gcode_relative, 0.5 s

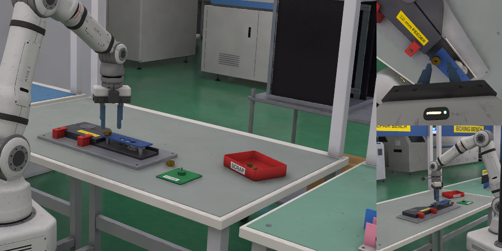R 474 189 88, -1 -1 -100, 94 -35 -1, 39. Camera -448 -1467 592, 57 78 -25, 81 -58 5

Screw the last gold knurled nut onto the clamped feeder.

G91 G1 X27.8 Y-65.6 Z2.2 A0.3 B-0.1 C38.1 S40.2
